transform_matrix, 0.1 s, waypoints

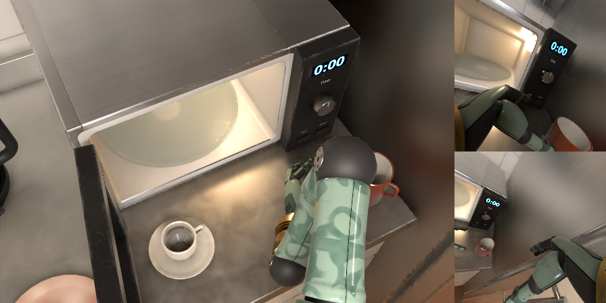R 341 29 339, 0 0 -100, 100 0 0, 81, tips 13 -10 103, 18 89 104, 3 90 105. L 419 225 65, 74 -56 -36, -60 -80 1, 81, tips 13 9 104, 18 -86 105, 3 -88 105. Camera -44 255 823, 52 17 -84, 32 -95 0
right matrix: -0.001 1.000 -0.003 0.341 1.000 0.001 -0.002 0.029 -0.002 -0.003 -1.000 0.339; gripper: 0.081; thumb: 0.013 -0.010 0.103; index: 0.018 0.089 0.104; middle: 0.003 0.090 0.105
left matrix: 0.293 -0.600 0.744 0.419 -0.205 -0.800 -0.564 0.225 0.934 0.013 -0.357 0.065; gripper: 0.081; thumb: 0.013 0.009 0.104; index: 0.018 -0.086 0.105; middle: 0.003 -0.088 0.105

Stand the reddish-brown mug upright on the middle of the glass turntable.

right matrix: -0.001 1.000 -0.002 0.341 1.000 0.001 -0.001 0.029 -0.001 -0.002 -1.000 0.339
left matrix: 0.233 -0.693 0.683 0.448 -0.228 -0.721 -0.654 0.180 0.945 -0.003 -0.326 0.063; index: 0.018 -0.087 0.105
